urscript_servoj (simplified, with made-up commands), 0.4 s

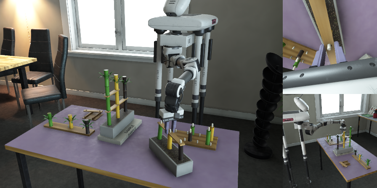R joints -43 98 105 47 69 88 -50, 870 224 165, -6 -7 -100, 75 -66 0, 24. Torso joints 683. Base. Camera 1891 588 761, -84 -43 -35, -45 89 -1
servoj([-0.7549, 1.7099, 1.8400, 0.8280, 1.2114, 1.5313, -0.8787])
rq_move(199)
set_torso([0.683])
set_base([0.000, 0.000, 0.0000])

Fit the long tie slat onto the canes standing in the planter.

servoj([-0.7418, 1.7050, 1.8335, 0.8116, 1.2394, 1.5546, -0.6023])
rq_move(255)
set_base([0.000, 0.000, 0.0001])
